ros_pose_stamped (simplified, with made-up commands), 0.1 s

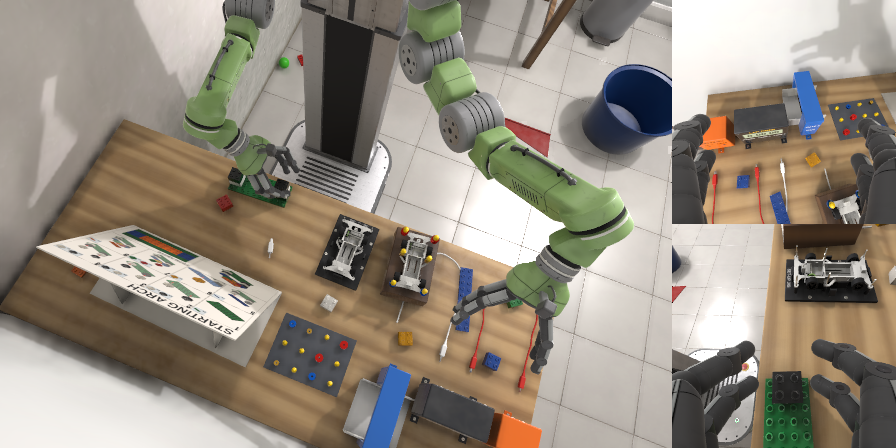R 375 6 96, -4 67 -75, 100 5 0, 50, tips 18 -33 147, 18 33 147, -18 33 147, -18 -33 147. L 599 512 328, 68 -12 -72, -18 -98 0, 126, tips 18 74 147, 18 -74 147, -18 -74 147, -18 74 147. Base. Camera 784 248 1088, -33 -8 -94, -36 93 5
right_pose: {position: {x: 0.3751, y: 0.0056, z: 0.0963}, orientation: {x: -0.643, y: -0.678, z: -0.245, w: 0.259}}
right_gripper: {position: 0.0499}
right_thumb: {thumb_x: 0.0184, thumb_y: -0.0331, thumb_z: 0.1468}
right_index: {index_x: 0.0184, index_y: 0.0328, index_z: 0.1468}
right_middle: {middle_x: -0.0184, middle_y: 0.0329, middle_z: 0.1466}
right_ring: {ring_x: -0.0184, ring_y: -0.0328, ring_z: 0.1466}
left_pose: {position: {x: 0.5992, y: 0.5119, z: 0.3278}, orientation: {x: 0.923, y: -0.082, z: 0.374, w: 0.034}}
left_gripper: {position: 0.1261}
left_thumb: {thumb_x: 0.0184, thumb_y: 0.0740, thumb_z: 0.1466}
left_index: {index_x: 0.0184, index_y: -0.0740, index_z: 0.1466}
left_middle: {middle_x: -0.0184, middle_y: -0.0740, middle_z: 0.1466}
left_ring: {ring_x: -0.0184, ring_y: 0.0740, ring_z: 0.1466}
base: {forward: 0.0000, left: 0.0000, turn_left: 0.000}

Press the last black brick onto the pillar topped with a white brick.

right_pose: {position: {x: 0.3572, y: 0.0039, z: 0.0988}, orientation: {x: -0.642, y: -0.678, z: -0.245, w: 0.260}}
right_thumb: {thumb_x: 0.0184, thumb_y: -0.0327, thumb_z: 0.1467}
right_index: {index_x: 0.0184, index_y: 0.0324, index_z: 0.1468}
right_middle: {middle_x: -0.0184, middle_y: 0.0328, middle_z: 0.1462}
right_ring: {ring_x: -0.0184, ring_y: -0.0324, ring_z: 0.1464}
left_pose: {position: {x: 0.5987, y: 0.5118, z: 0.3280}, orientation: {x: 0.923, y: -0.082, z: 0.374, w: 0.034}}
left_index: {index_x: 0.0184, index_y: -0.0741, index_z: 0.1465}
left_middle: {middle_x: -0.0184, middle_y: -0.0741, middle_z: 0.1465}
left_ring: {ring_x: -0.0184, ring_y: 0.0741, ring_z: 0.1465}
